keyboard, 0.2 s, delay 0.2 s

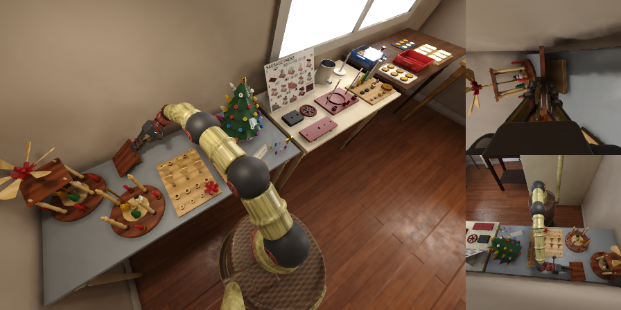R -527 761 537, -74 50 -45, 42 86 27, 10. Base. Camera 1589, 0 84 54, 100 -1 0

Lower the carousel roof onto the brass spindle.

> d1 r1 x10
